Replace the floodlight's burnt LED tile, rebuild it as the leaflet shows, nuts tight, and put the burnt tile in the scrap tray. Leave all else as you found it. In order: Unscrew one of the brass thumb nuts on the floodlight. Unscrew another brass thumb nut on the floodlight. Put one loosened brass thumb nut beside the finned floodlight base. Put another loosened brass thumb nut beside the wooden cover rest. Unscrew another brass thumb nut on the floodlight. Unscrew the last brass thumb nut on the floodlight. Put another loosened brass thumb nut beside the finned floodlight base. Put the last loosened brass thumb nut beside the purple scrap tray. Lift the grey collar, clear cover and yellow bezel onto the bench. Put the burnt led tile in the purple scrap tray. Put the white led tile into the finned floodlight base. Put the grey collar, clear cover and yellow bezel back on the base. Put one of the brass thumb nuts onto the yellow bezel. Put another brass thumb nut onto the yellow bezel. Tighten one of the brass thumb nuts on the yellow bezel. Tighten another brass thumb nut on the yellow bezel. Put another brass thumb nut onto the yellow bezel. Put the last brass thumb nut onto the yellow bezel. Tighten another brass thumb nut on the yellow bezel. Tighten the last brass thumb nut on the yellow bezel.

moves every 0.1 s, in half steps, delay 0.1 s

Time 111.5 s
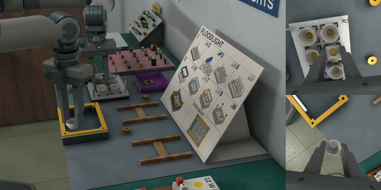C525 R452638500500600500586500448037e376568462 L460658605500600500403500476038e454592690

R505498579 L501482502
R508498612 L501462502
R509498639 L501436504
R507498654 L508422506500504500500
R509498661e582488577 L534428519500518500500
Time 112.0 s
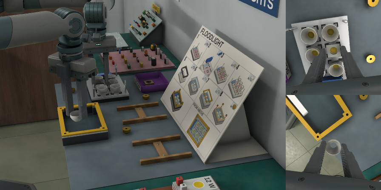C525 R453638517500600500586500448037e385567469 L460652605500600500403500476036e455588690

R510498663e584486585 L567442533500534500500e493468519
R510498663e584486593 L603464548500550500500
R510498663e583492597 L627478560500562500500
R508498664e581492604 L642488569500568500500
R510500663 L646490571499572498500
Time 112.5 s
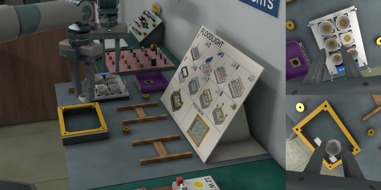C525 R455638548500600499586500448037e401564487 L476643613499600500400499502036e453584695

R510500663 L646492570499572498500
R510498663 L637492566499568498500
R508500664 L613494554499556498500
R509504661 L583494539501542498500
R507518652 L550496523501526496500
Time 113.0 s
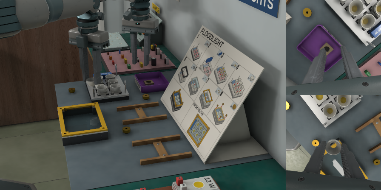C525 R457638579500600499586500448037e414563510 L502642625499600499410499544036e453583695

R505534638
R503542609
R503540578
R502528545
hold
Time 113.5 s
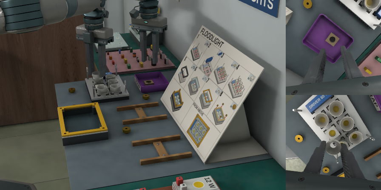C525 R459645603500600499586500448037e420568528 L506642628500600500414500551036e453583694

hold
L498496499
hold
hold
hold
hold
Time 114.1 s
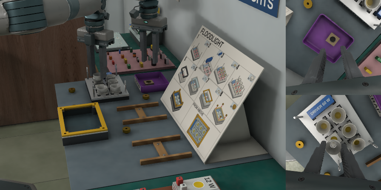C525 R459646604500600500586500448037e420569529 L506642628500600500414500551036e453583694

R497498497 L497496497
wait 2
R498502499 L497498497
R501506502
R501512504
R504514505
R501516504e503506510
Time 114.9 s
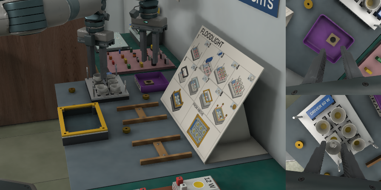C525 R459647605500600500586500448037e421570530 L506642627500600500414500551036e454583694

R501518502e502508506
R498524501
R498528499
R498528499
R498524499
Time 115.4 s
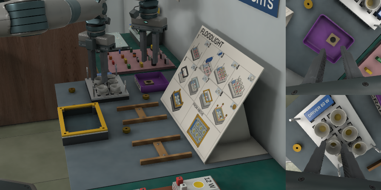C525 R460652605500600500586500448037e421571530 L506642627500600500414500551036e454583694

hold
R498508499
hold
hold
hold
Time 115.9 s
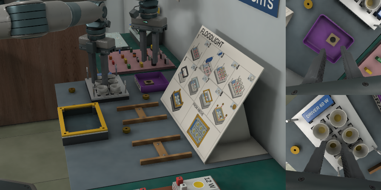C525 R460654605501600500586499449036e421572530 L506642627500600500414500551036e454583694

hold
R495498497
R495492495
R495488495
R495482497
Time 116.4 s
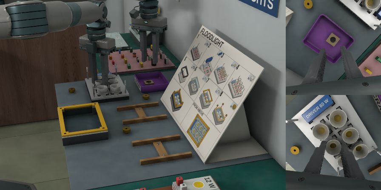C525 R460654605500600500586500449036e421572530 L507642627500600500414500551036e454583694

hold
hold
hold
hold
hold
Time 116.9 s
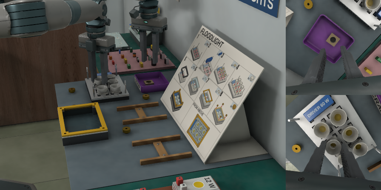C525 R460652605500600500586500448036e421571530 L507642627500600500414500551036e454583694

R499498498
R500500500
R500504500
R500510500
R498514499
R498514499
R498510499
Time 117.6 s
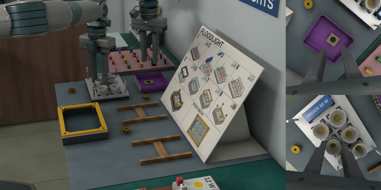C525 R460654605500600500586500448036e421572531 L506642627500600500414500551036e454583694

hold
hold
hold
hold
R497498497
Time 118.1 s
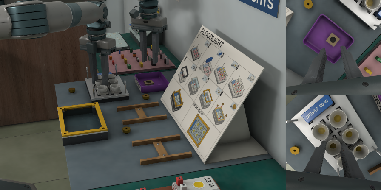C525 R460654606500600500586500448036e421573531 L506642627500600500414500551036e454583694

R497492497
R497486497
R497482497
hold
hold
hold
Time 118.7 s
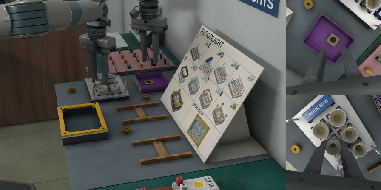C525 R460652605500600500586500448036e421571531 L506642627500600500414500551036e454583694

hold
R498504499
R498508499
R498514499
R498514499
hold
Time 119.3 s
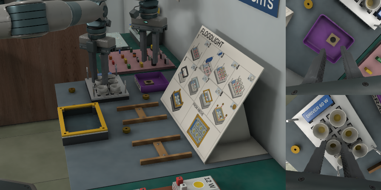C525 R460654605500600500586500448036e421572531 L506642627500600500414500551036e454583694

hold
hold
R498498499
R497492497
R497486497
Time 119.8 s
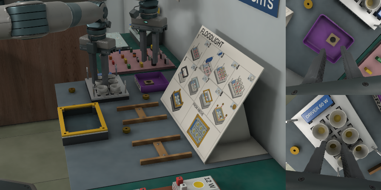C525 R460654605500600500586500448036e421573531 L506642627500600500414500551036e454583694

R497482497
R496484499
hold
hold
hold
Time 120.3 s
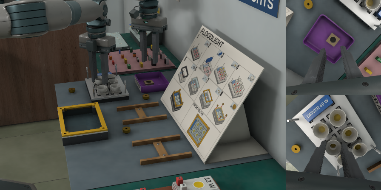C525 R460652605500600500586500448036e421571531 L506642627500600500414500551036e454583694

hold
R498498501
R499500502
hold
R499502502
R498504501
R498506501
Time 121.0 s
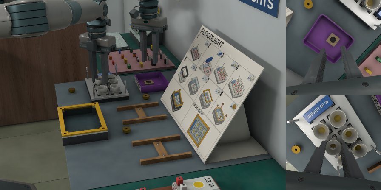C525 R460652606500600500586500448036e421572531 L506642627500600500414500551036e454583694

R496510501
R496512501
R496510499
R498506499
hold
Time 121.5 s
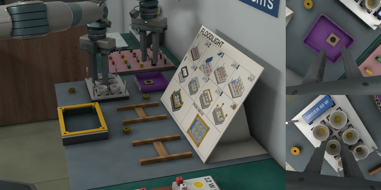C525 R460654606500600500586500448036e422573531 L506642627500600500414500551036e454583694

hold
R498502499500500500507
hold
hold
hold
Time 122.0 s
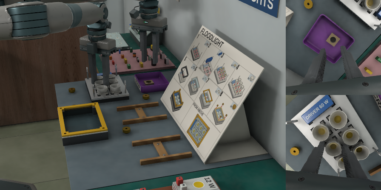C525 R460655606500600500586500448043e422573531 L507642627500600500414500551036e454583694

R498488499 L492496494
R498472499 L486496487
R496454487 L475498472
R491438467 L462500454
R482438434 L447500438
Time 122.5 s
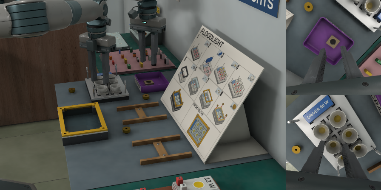C525 R460650605500600500586500449043e421570530 L504642624500600500414500551036e454583693

R474450397 L435500423
R468468370 L426500413
R463484352502500499500 L422500407499500502500
R464496346 L420502406
R461506345e436504366 L420502406
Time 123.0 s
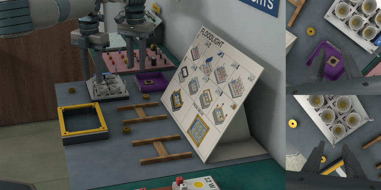C525 R455644582501600501586500448043e413566507 L491643608500600500414500551036e456584685

R462512347e429506370 L420504406
R462516347 L420506406
R461520345 L420510406
R461520345 L422516405
R463520344 L422522407498500501500
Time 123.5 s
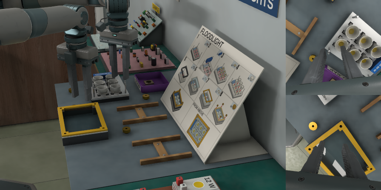C525 R449647552501600501586500448043e399568483 L477644590500600499414500551036e457585673

R464520346500500500500 L423528409e503514422
R463520351500500500497 L427530416498500501504
R464520354e404518417 L433530423
R467516372 L445526436
R474512399500498500500 L460522453
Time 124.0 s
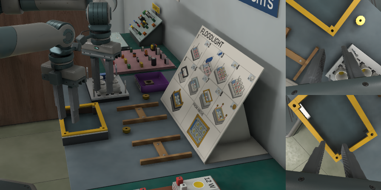C525 R442651523501600502586500448040e380572465 L464650574500600499414500551040e457587659

R482508434 L473514470
R490504465
hold
hold
hold
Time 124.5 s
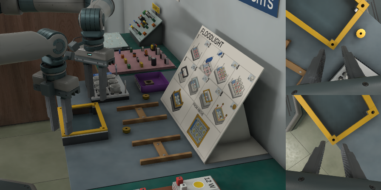C525 R441652515501600502586500449040e374573460 L461652570499600499414500551040e457588656

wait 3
R500498506 L499500504
hold
hold
L499498504
hold
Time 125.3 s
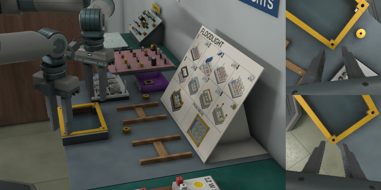C525 R441652515501600502586500449040e374573461 L461652570499600499414500551040e457588656

hold
R496508501 L498510501
R496522501500502500500 L498522499
R496540501 L498542499
R498554501 L498554501
R498554501 L499554502
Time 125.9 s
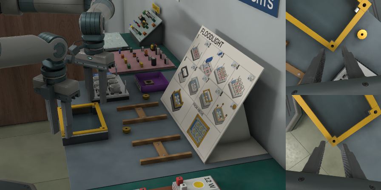C525 R440657515501600502586500449040e375576460 L461657570499600499414500551040e457591655

R499546502 L498546501
R500528508 L495530497
R501516512 L494516493
R504504515 L493506490
R505500517 L492500488
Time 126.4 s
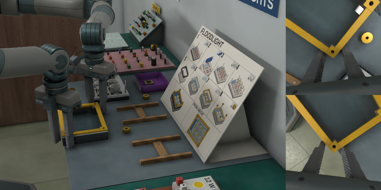C525 R441663516501600502586500448040e376579461 L460664569499600499414500551040e457595655

hold
hold
hold
hold
R501486510 L496486493496500501500
R501470510e501482502 L496470493
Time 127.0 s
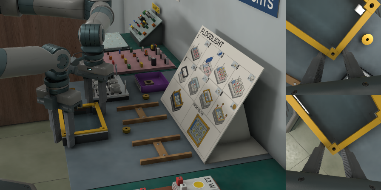C525 R441664516501600501585500448040e377579462 L460664568500600500414500551041e457595653

R501444510 L496444495
R501420512 L495420497
R501404520 L497404505
R505400534 L498400517
R511412561 L506412544
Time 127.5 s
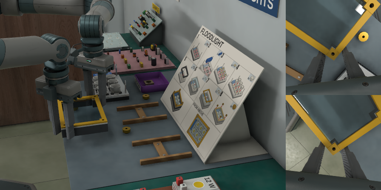C525 R441653517501600501585500448040e377572462 L460653569500600500414500551041e457588654

R516430589 L512430573
R523450614e568466560 L519448598
R525464628 L521464613
R527476634 L522476618
R525484636 L523484620
